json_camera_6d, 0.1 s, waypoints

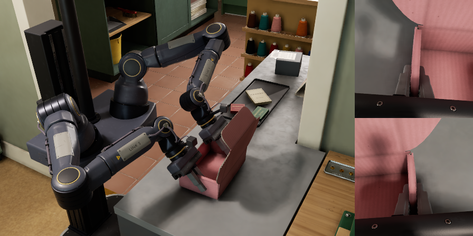R 80 210 1233, 60 79 10, -51 48 -71, 8. L 182 115 1391, 59 80 12, -51 49 -71, 9. Base. Camera 888, -4 -84 -55
{"right": {"position": [0.080, 0.210, 1.233], "rotation": [0.609, -0.377, -0.698, -0.513, 0.483, -0.709], "gripper": 0.008}, "left": {"position": [0.182, 0.115, 1.391], "rotation": [0.623, -0.360, -0.694, -0.511, 0.485, -0.710], "gripper": 0.009}, "base": [0.000, 0.000, 0.000]}

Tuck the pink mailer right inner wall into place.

{"right": {"position": [0.077, 0.221, 1.243], "rotation": [0.609, -0.370, -0.702, -0.513, 0.491, -0.704], "gripper": 0.008}, "left": {"position": [0.183, 0.122, 1.396], "rotation": [0.613, -0.380, -0.693, -0.512, 0.478, -0.714], "gripper": 0.008}, "base": [0.000, -0.001, -0.001]}
